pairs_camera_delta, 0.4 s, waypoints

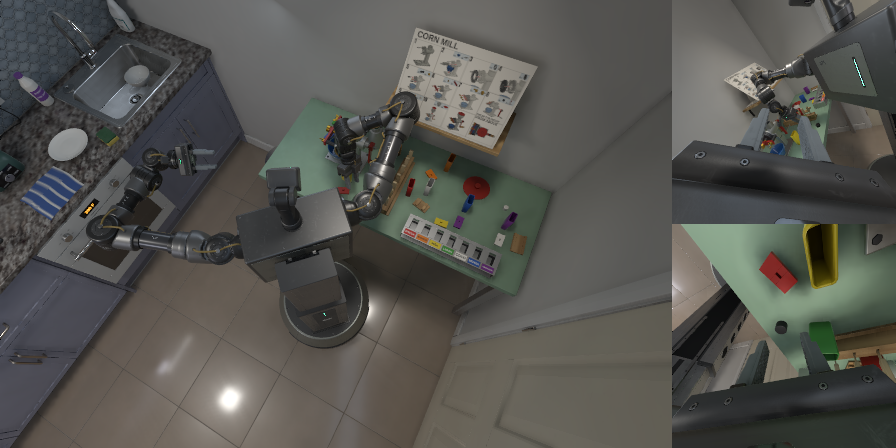R 75 -183 1549, 17 69 71, 66 -61 44, 45. L -452 -235 1266, 100 1 -5, 1 90 43, 41. Base. Camera 1489, -5 -38 -92

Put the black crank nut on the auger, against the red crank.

R: position x=+1 y=+62 z=+43 rotation rx=-7.8 ry=+21.3 rz=-9.0 | L: position x=+1 y=+0 z=+0
